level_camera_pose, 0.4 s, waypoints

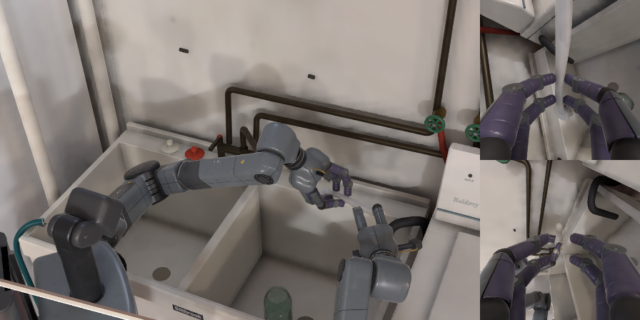R 235 1191 1197, 0 32 95, 19 93 -32, 35, tips 22 -27 176, 22 27 176, -22 27 176, -22 -27 176. L 177 1233 1352, 58 80 14, -57 53 -62, 11, tips 22 14 176, 22 -16 176, -22 -16 176, -22 15 175. Camera 1699, -4 63 77, 100 6 0
R559798549500532595519593468035t500500500i500500500m500500500r500500500 L544808588558580514443553438011t500500500i500500500m500500500r500500500

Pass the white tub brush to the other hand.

R559798550500532595519593469028t500504499i500494498m500494498r500506498 L544808588558580514443553438000t500493498i500511496m500510496r500491496
